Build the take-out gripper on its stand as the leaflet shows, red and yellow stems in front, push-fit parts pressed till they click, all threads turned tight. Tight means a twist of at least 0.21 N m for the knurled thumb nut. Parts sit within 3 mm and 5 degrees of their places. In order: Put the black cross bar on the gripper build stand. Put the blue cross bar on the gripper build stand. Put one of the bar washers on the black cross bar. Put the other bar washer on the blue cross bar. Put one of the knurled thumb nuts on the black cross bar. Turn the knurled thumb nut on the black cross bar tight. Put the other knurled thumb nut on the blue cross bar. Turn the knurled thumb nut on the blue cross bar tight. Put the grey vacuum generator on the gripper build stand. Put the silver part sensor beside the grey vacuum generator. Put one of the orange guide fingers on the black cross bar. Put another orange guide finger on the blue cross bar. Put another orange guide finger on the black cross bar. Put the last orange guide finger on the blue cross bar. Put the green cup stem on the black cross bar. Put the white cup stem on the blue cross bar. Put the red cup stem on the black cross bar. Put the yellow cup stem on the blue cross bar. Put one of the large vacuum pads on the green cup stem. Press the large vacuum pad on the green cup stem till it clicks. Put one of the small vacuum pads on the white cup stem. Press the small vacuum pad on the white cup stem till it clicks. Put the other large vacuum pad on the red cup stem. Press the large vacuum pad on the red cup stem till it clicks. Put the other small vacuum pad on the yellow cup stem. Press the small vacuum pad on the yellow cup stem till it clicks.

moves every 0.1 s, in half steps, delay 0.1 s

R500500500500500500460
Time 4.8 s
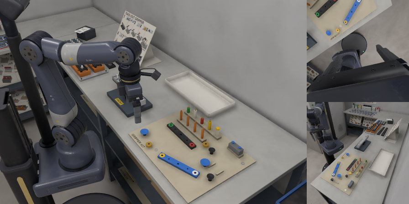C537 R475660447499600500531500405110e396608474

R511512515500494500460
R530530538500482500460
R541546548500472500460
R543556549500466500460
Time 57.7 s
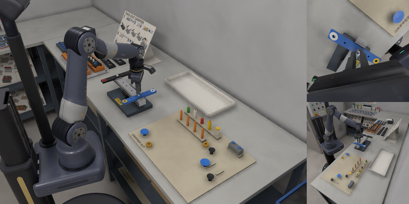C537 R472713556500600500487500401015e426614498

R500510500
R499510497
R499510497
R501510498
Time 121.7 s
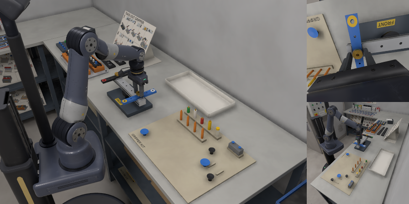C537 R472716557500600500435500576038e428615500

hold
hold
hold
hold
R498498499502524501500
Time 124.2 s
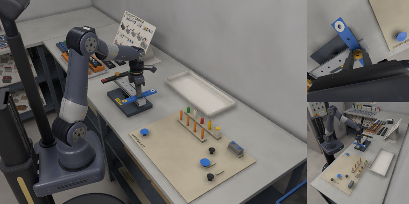C537 R471717556500600499520499402027e428615500

R500500500502602501500
R500500500502604501500
R500500500502604501500
R500500500502602501500
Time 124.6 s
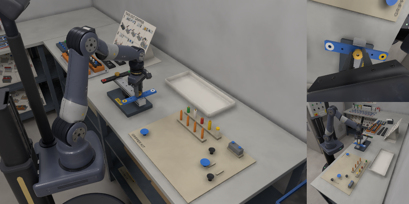C537 R471717557500600499445499416027e428615500

R500500500502604501500
R500500500502604501500
R500500500502602501500
R500500500502602501500
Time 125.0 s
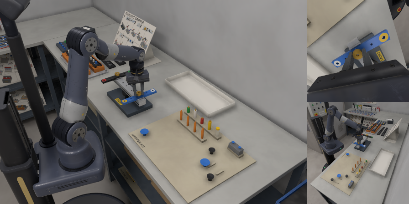C537 R472717557500600500402500480027e428615500

R500500500500602500500
R498500499500578500500
R498500499502538501500
hold
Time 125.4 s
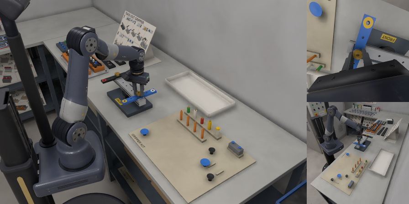C537 R472717557500600500409500542027e428615500

hold
R498500499500498500511
hold
hold
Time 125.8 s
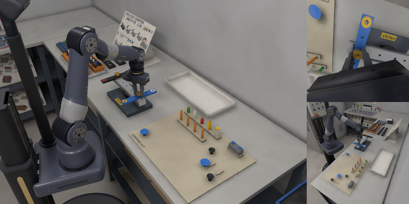C537 R471717557500600499410500544032e428615500

hold
R501498496502494501500
R501498498503458499500
R499498497501418498500
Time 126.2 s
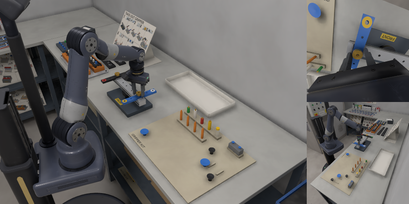C537 R472717557500600500407500538038e428615500

R499498497500400500500
R501498498500398500500
R501498498501398498500
R499498497501398498500
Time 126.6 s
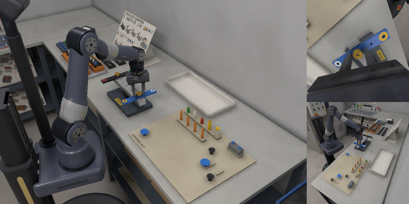C537 R472717557500600500407500464038e428615500

R499500497500398500500
R501500498500400500500
R501498498500398500500
R499498497501398498500
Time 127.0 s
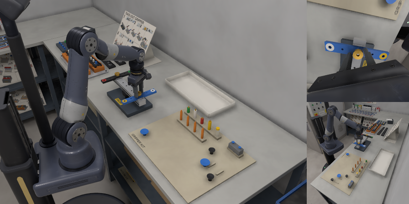C537 R472717557500600500459500409038e428615500

R499498497501398498500
R501498498500400500500
R501498498500396500500
R499500497500398500500
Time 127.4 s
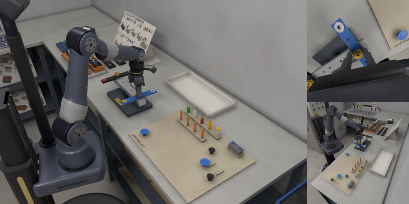C537 R472717557500600500535500406038e428615499

R499500497501398498500
R501498498501398498500
R501498498500398500500
R499498497498400499500
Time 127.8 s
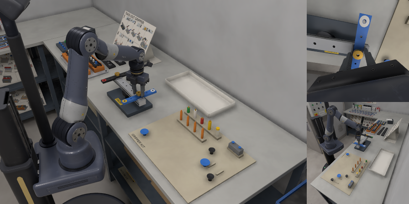C537 R472717557500600500587500450038e427615499

R499498497501398498500
R498498499501398498500
R501500498500396500500
R501500498500396500500
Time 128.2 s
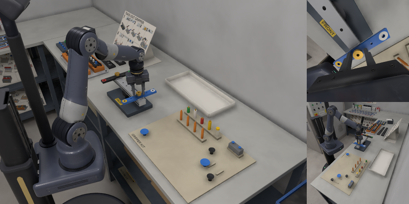C537 R471717557500600500594500535038e427615499

R501498498501400498500
R499498497501396498500
R499498497500396500500
R499498497500398500500
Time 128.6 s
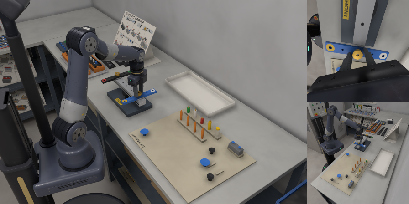C537 R471717557500600500542500591038e427615499

R501498498501398498500
R499498497501398498500
R499500497500398500500
R501500498500406500500
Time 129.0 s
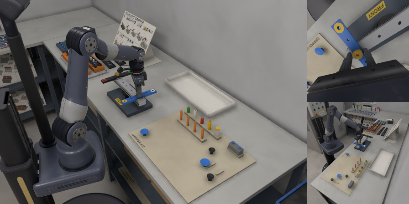C537 R471716557500600500466500594038e427615499

R501498498500440500500
hold
hold
hold
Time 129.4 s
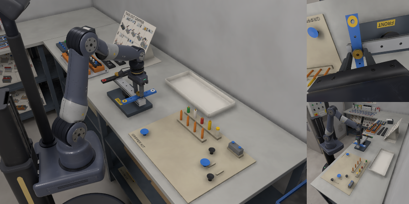C537 R472716557500600500435500576038e428615500

R499500497501500498462
hold
hold
hold
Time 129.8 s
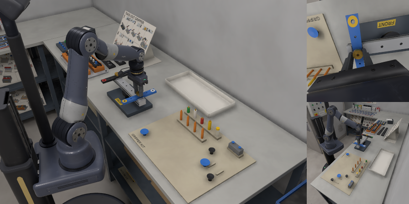C537 R472717556501600500435500576029e427615499

R500498500500524500500
R500498500501566503500
R500498500502592501500
R500498500500602500500
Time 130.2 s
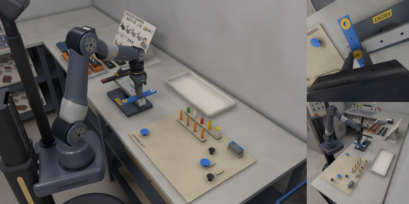C537 R472717556500600500462500593029e428615499

R500498500502604501500
R500498500502604501500
R500498500500604500500
R500498500502602501500
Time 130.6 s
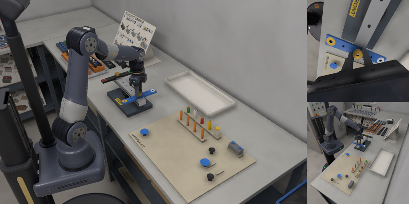C537 R472717556500600500539500592029e428615500

R500498500502602501500
R500498500502604501500
R500498500502602501500
R500498500502602501500
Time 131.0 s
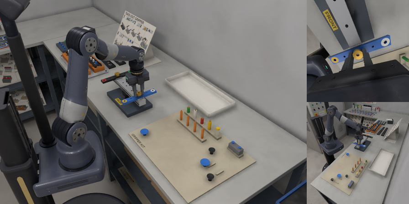C537 R472717556500600500593500538029e427615500

R500498500502602501500
R500498500502602501500
R500498500502602501500
R500498500502602501500
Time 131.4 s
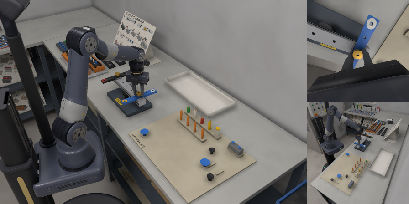C537 R472717556500600500592499461029e427615500

R500498500502602501500
R500498500502602501500
R500498500502602501500
R500498500502602501500
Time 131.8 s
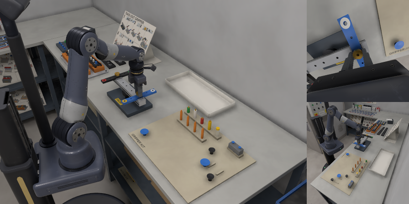C537 R472717556500600499538499407029e427615500

R500498500502602501500
R500498500502604501500
R500498500502600501500
R500500500502604501500
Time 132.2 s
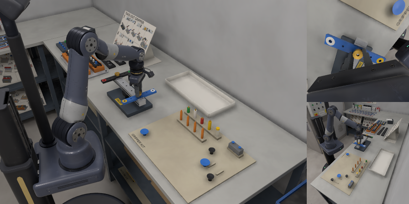C537 R472717556500600499463499407029e428615500

R500500500502604501500
R500500500502604501500
R500500500502604501500
R500500500503602499500
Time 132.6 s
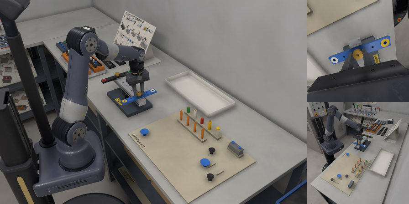C537 R472717556500600499408500461029e428615500

R500500500502602501500
R500500500502604501500
R500500500500580500500
R500500500500538500500
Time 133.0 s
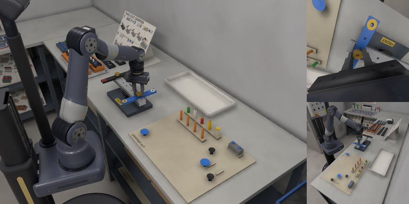C537 R472717556500600500407500536029e428615500

hold
hold
R500498500500500500510
R500498500500500500509
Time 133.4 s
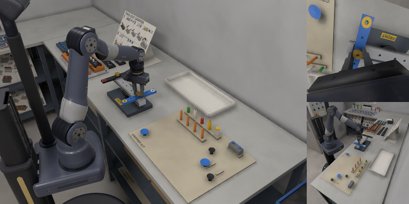C537 R472717556500600500410500544029e428615500

R499500497
hold
R499498497502492501500
R501498498503456499500
